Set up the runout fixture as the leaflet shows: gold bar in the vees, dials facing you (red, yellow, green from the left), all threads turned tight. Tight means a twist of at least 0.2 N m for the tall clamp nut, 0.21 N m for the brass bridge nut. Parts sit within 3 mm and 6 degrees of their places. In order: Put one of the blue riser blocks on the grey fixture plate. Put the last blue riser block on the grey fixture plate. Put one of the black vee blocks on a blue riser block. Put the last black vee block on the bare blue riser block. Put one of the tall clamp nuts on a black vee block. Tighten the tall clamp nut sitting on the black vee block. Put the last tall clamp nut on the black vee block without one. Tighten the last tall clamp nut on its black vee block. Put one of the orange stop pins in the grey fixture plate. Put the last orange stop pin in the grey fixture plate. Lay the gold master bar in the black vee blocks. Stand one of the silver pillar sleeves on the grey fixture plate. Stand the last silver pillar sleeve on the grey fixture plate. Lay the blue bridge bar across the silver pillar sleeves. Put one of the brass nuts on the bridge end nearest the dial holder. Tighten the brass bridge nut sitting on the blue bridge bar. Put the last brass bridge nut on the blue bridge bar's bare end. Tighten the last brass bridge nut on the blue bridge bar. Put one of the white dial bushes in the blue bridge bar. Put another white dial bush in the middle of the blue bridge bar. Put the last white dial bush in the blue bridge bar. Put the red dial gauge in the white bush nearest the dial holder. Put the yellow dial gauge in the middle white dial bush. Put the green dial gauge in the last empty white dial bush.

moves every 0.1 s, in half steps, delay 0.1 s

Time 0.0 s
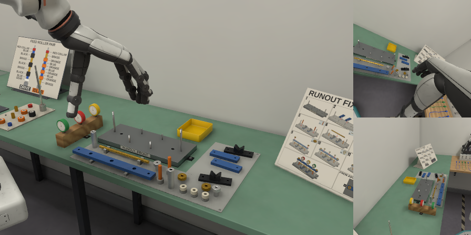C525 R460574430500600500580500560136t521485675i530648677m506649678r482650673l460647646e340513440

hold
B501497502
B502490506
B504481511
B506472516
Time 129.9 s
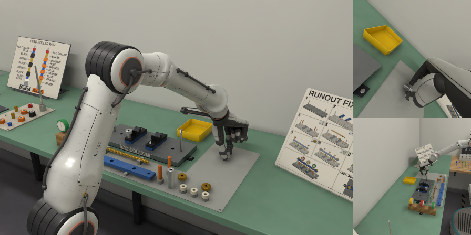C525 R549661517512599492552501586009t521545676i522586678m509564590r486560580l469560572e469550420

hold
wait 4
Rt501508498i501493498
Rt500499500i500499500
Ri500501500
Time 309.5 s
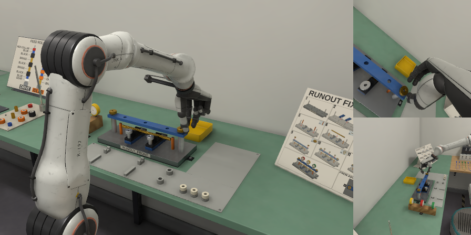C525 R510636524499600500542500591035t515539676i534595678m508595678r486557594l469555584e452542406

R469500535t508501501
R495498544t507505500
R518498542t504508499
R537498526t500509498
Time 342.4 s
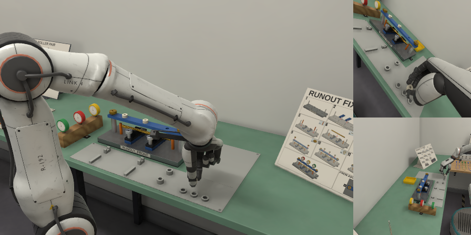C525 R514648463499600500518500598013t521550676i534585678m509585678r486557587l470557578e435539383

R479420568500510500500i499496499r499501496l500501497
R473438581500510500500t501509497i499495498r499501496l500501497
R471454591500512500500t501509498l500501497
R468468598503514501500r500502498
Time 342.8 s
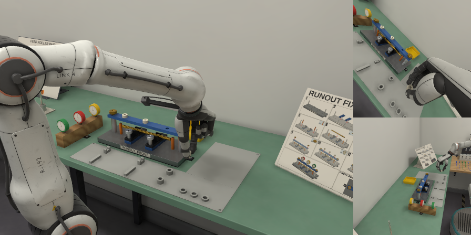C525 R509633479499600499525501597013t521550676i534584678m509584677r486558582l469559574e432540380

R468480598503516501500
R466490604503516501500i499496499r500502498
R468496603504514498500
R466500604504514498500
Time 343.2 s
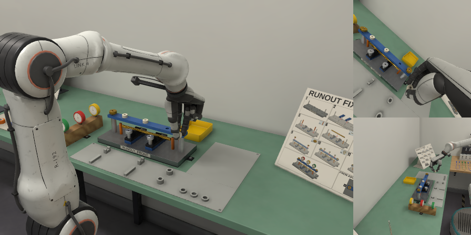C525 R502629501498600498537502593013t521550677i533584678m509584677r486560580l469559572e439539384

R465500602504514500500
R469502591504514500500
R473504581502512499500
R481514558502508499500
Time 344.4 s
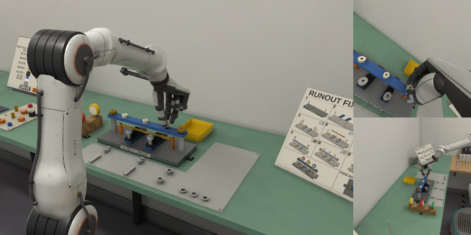C525 R493633529499600500550501587013t521551676i533585678m509585677r486561579l469559572e447541404

hold
hold
R500498496
hold
R501498497
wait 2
R501500497501500502500
R501504497502500504500
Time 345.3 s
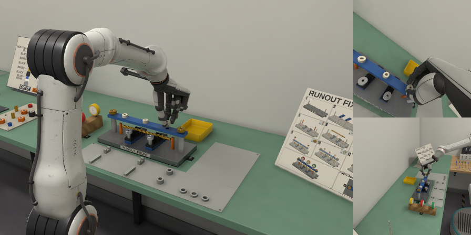C525 R493633529499600500550501587013t521551676i533585678m509585677r486561579l469559572e447541404

R500508496502500504500
R498508496
R499508498
R499506498
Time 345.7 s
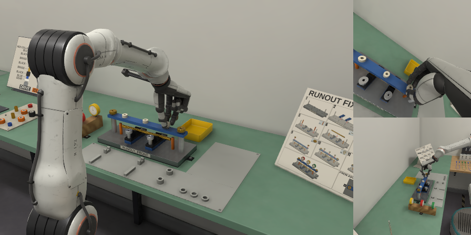C525 R493635528497600500550501587013t521551676i533585678m509585677r486561579l469559572e447541404

R501508497
R501508497
R501508497
R499506498
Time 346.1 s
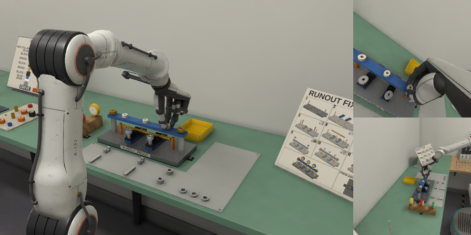C525 R493636528497600500550501587013t521551676i533585678m509585677r486561579l469559572e448541404

R499504498
hold
R499498498
hold
hold
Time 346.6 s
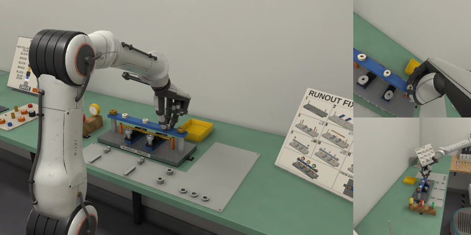C525 R493637528497600501550501587013t521550677i533584678m509584677r486561579l469559572e448541404

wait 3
Rt500505498i500497499m500497499
Rt500501500i500499500m500499500
Rt500499500i500501500m500501500
Rt500499500i500502500m500502500
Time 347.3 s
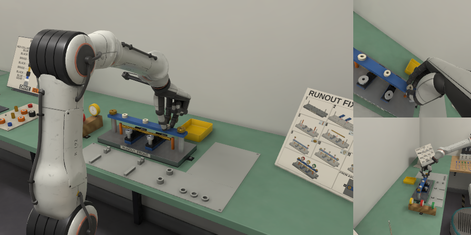C525 R493637529497600500550501587014t521550677i534584678m509585677r486561579l469559572e448541405

Rt500499500i500503500m500503500
Rt500498500i500503500m500503500
Rt500495500i500504500m500505500r500499502l501498503
Ri500502500m500506501r500499505l500499505
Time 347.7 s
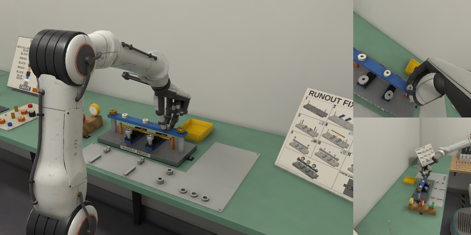C525 R493637529497600500550501587018t521548677i534588678m509587677r486561579l469559572e448541405

Ri500501500m500504501r500496507l501496506
Rm500501500r500498508l501498507
R497490499t500498500i500502500m500499500r500500505l500500504
R487470501r500501505l500501504
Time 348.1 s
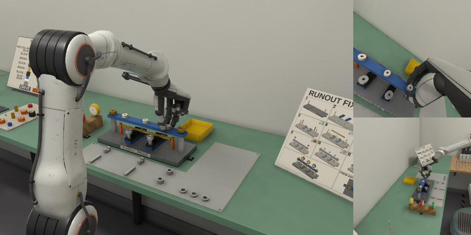C525 R493637529497600500550501587026t521544677i534590678m509593678r486557587l470555579e448541405

R467456510r500500503
R436460523r500500503
R413474535r500499502l501499501
R404488539l501499501
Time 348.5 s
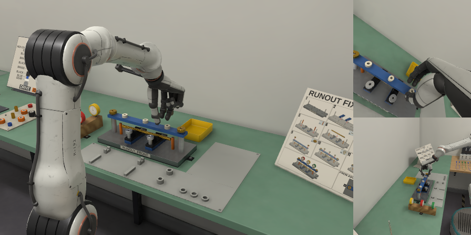C525 R485630531496600501550501587029t521542677i534592678m509592678r486558592l469556583e446541403

R401496538
R396498537500498500500
R399498539
R399498539500500500500
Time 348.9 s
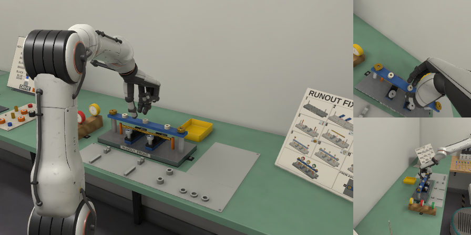C525 R463629540498600500550501587029t521542677i534592678m509592678r486557594l470555584e443541408

R397500539
R399498539
R399498539
R399498539500498500500
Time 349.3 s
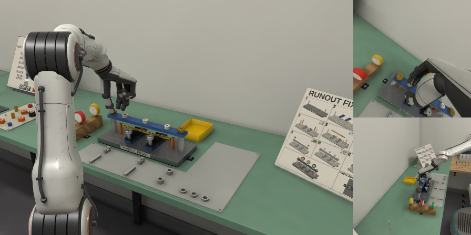C525 R440629549499600500550501587029t521542677i534592678m509592678r486557594l470555584e438544416

R401500538
R399498539
R403500537
R410506534
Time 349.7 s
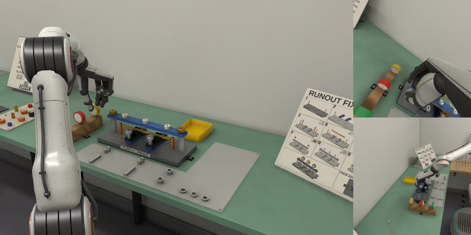C525 R418629557499600499550501587029t521542677i534592678m509592678r486557594l470555584e431549427

R428516526
R455526517
R477526508
R492514501
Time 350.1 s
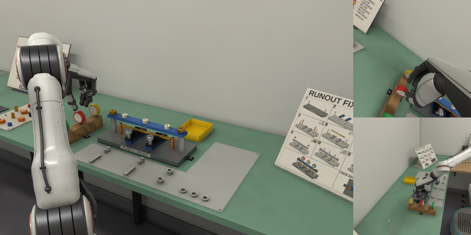C525 R402633564500600499550501587029t521542677i534592678m509592678r486557594l470555584e424555435

hold
hold
R501512497500500500500
R500526496
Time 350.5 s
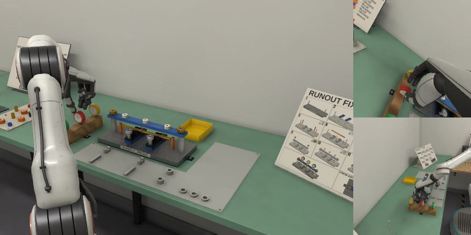C525 R401635564499600499549501587029t521542677i534592678m509592678r486557594l470555584e424556436

R500530496
R501524497502502499500
R501518497
R501514497
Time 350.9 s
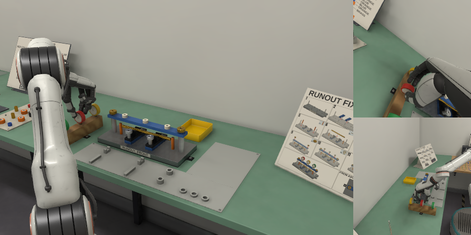C525 R401640564499600499550501587029t521542677i534592678m509592678r486557594l470555584e423556437

hold
hold
Rt500503500i500498500m500497500
R501498497t500505500i500496500m500495500
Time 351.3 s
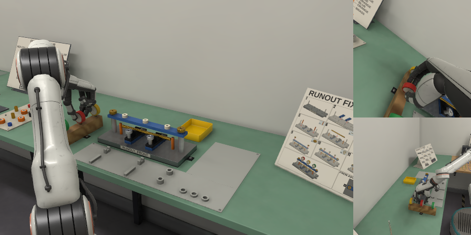C525 R401643564500600500550501587028t521542677i534592678m509592678r486557594l470555584e423557437

Rt500505500i500496500m500495500
Rt500505500i500495500m500495500
Rt500505500i500495500m500495500
Rt500505500i500495500m500495500
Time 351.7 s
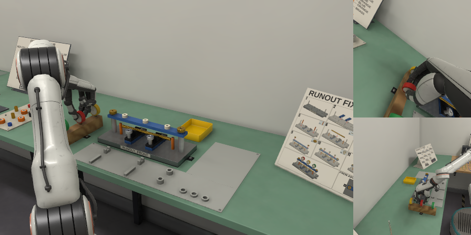C525 R401643564500600500550501587017t521548677i534586678m509585678r486557594l470555584e423557437

Rt500501500i500499500m500499500
Rt501510497i499497499m500496498r500500498l500501499
Rt502518494i498493497m499492496r500500496l501500496
Rt502523491i498490496m499489494r500500496l501501496
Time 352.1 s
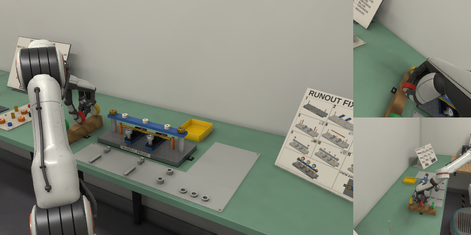C525 R401643564500600500550501587014t521549677i534585678m509584678r486557593l470556584e423557437

R501494497t502522492m499489495r500500496l501501496
R501476497t502522492i498488496m499488495r500500496l501501496
R501454497t502522493r500500496
R501428497r500501496l500501497
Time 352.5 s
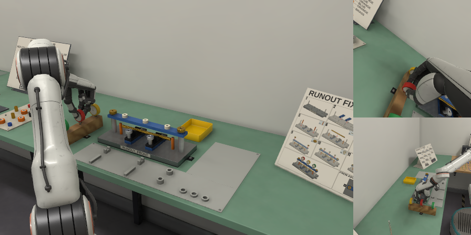C525 R401640564499600500550501586012t521550676i533584678m508583678r486557587l471557578e423556437

R505412496m500489495r499501496l500500497
R521404493r499501496l500501497
R543406488
R565420483r500502498l500501498
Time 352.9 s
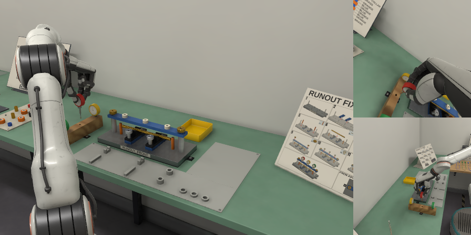C525 R404621563500600500550500586012t521550676i533584678m509583678r486558582l470558574e425554434

R581440481
R593462478
R599476477r499502498l500501499
R603488476
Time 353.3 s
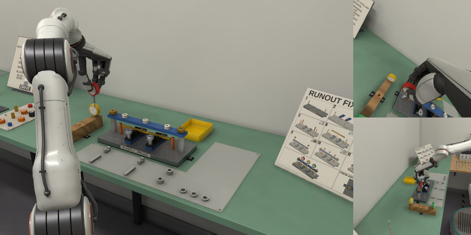C525 R422610560499600500550501587012t521550676i533584678m509583678r486559581l469559573e431549428

R601494477501500497500
R595498477
R580502479
R557512485
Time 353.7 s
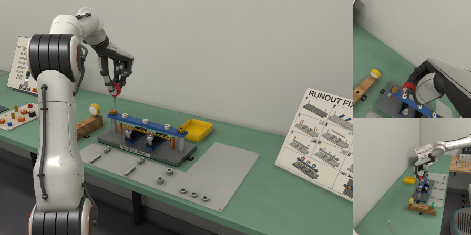C525 R443610556500600500550500587012t521550676i533584678m509583678r485561579l469559572e438546421

R533518490
R513514495t501523492i499490497
R505504496
hold
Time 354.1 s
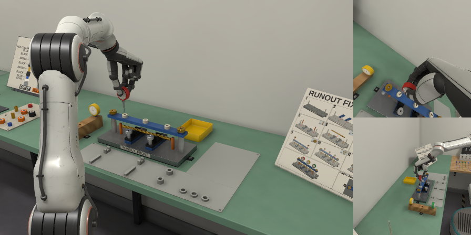C525 R450613554500600500550500587012t521550676i534584678m509583678r485561579l469559572e440545419

hold
hold
R500500496502498499500
R498504496503496497500
R501506497
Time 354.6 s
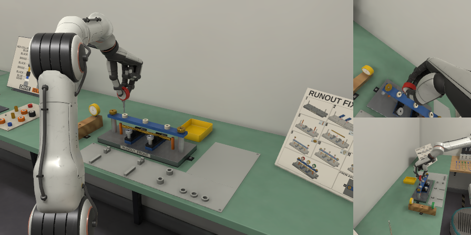C525 R450613554500600500549499587012t521550676i534584678m509583678r485561579l469559572e440545419

R501508497
R501508497
R501508497
R501508497
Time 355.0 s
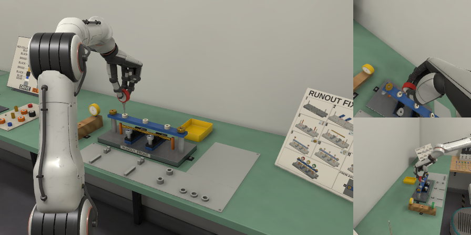C525 R450616554502600501548498588012t521550676i534584678m509583678r485561579l469559572e440545418

R502508495
R500508496
R501508497
R501508497
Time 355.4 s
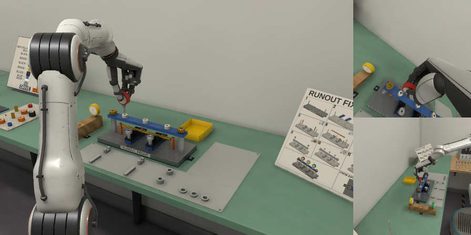C525 R450618554502600501548498588012t521550676i534584678m509583678r485561579l469559572e440545418

R501508497
R501508497
R501510497
R501508497
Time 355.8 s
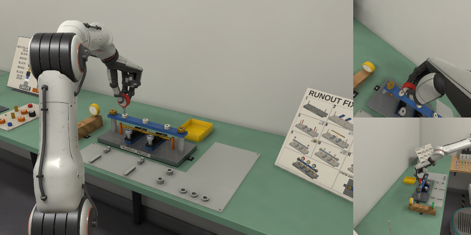C525 R450621554502600501548498588012t521550676i534584678m509583678r485561579l469559572e440545419

R501506497
R501508497
R501510497
R501508497
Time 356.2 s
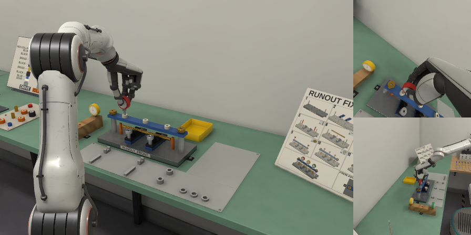C525 R450623554502600501548498588012t521550676i534584678m509583678r485561579l469559572e440545419

R500508496
R500508496
R501508497
R501508497
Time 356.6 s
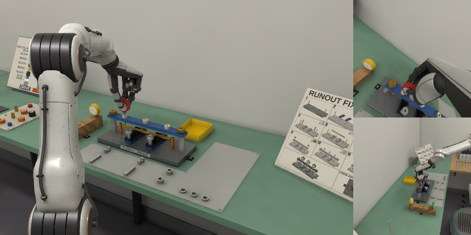C525 R450626554502600501548498588012t521550676i534584678m509583678r485561579l469559572e440545419

R501508497
hold
hold
R501500497t501517495i499492498m499491497
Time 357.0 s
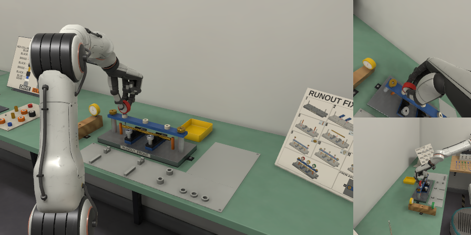C525 R450627554502600501548498588012t521550676i534584678m509583678r485561579l469559572e440545419

Rt500506498i500497499m500497499
Rt500499500i500501500m500501500
Rt500499500i500502500
Rt500499500i500502500m500502500
Rt500498500i500502500m500502500
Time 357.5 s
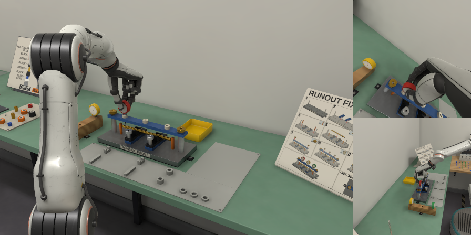C525 R450627554502600501548498588016t521548677i534585678m509585678r485561579l469559572e440545420

Rt500495500i500505500m500506500r500499502l500499502
Ri500504500m500505500r501496504
Rm500503500r500498508l501497507
Rr500499506l501499504
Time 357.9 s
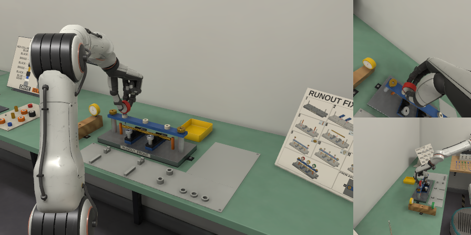C525 R450628554502600501548498588025t521544677i534590678m509590678r486559582l468559574e440545420

R501494497r500500504l501498507
R501474497r500500503l501499506
R496452502t500498500i499501500m500501500r500500503l501499505
R475448517r500500503
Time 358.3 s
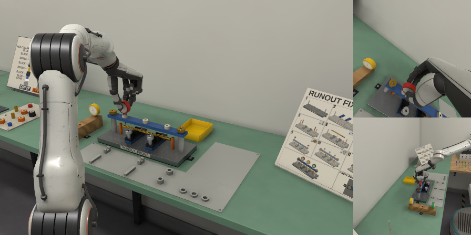C525 R450626554502600501548498587026t521543677i534590678m509591678r486557589l469556582e440545419

R448464537499500503500i500501500r500500503
R431482553t501500500r500500503l500500501
R424494561
R418502563500500500500
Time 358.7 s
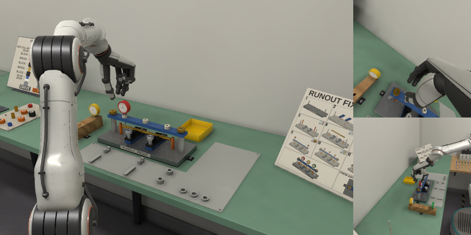C525 R440618562501600501549499587029t521541677i534591678m509592678r486557593l470556584e437548426

R421506560501502502500
R423518559
R432534555501500502500
R443548546
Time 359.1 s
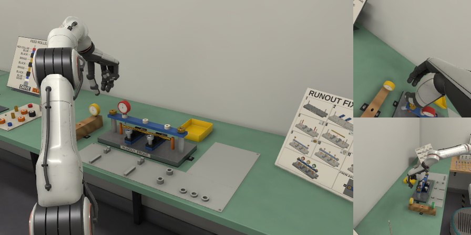C525 R422620576500600500550500587029t521541677i534592678m509592678r486557594l469556585e430559442

R459554531501500502500
R478548516
R492538506
R499522498
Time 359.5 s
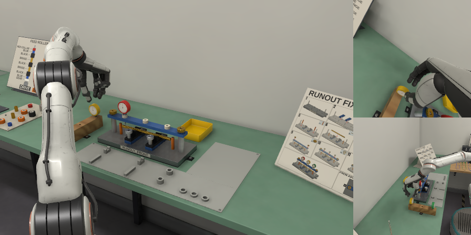C525 R412631583500600499550501587029t521541677i534592678m509592678r486557594l469556585e425569452

R501506497
hold
hold
R501512497
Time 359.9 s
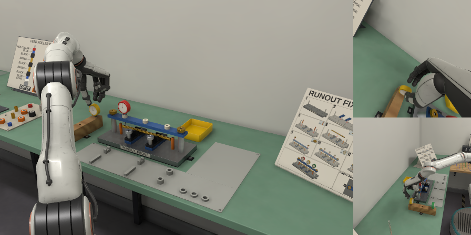C525 R412634583500600500550501587029t521541677i534592678m509592678r486557594l469556585e425569451

R501526497
R501530497
R501524497
R503518497
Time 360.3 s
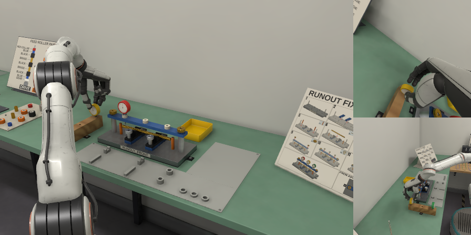C525 R412639584499600500550501587029t521541677i534592678m509592678r486557594l469556585e425569452

R501512497
R501504497
hold
hold
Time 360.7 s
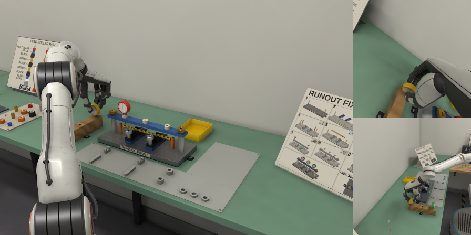C525 R412643584499600500550501587029t521541677i534592678m509592678r486557594l469556585e425569452

Rt500503500i500497500m500496500
Rt500505500i500495500m500494500
Rt500505500i500495500m500494500
Rt500505500i500495500m500494500
Rt500504500i500495500m500494500
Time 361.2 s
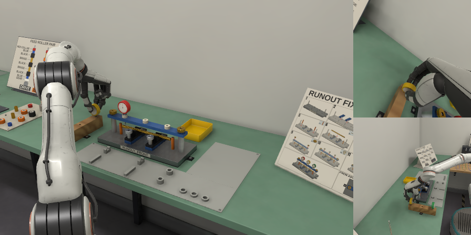C525 R412643584499600500550501587020t522546677i534587678m509586678r486557594l469556585e425569452

Rt500501500i500495500m500498499
Rt500502500i500499500m500498499
Rt501511497i499497499m499495498r500500498l501500498
Rt502520494i498493497m499491496r500500496l501501496
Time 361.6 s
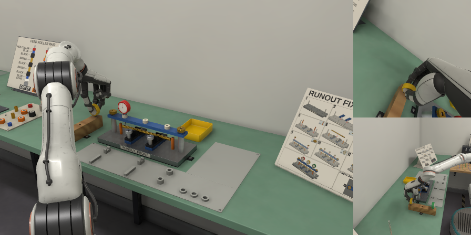C525 R412643584499600500550501587016t522546677i534583679m509583678r486557594l469556585e425569452

Rt502524492i498490496m499488495r500500496
R501494497i498489496r500500496l501501496
R501476497m499488495r500500496l501501497
R501452497i498489496r500501496l501501497
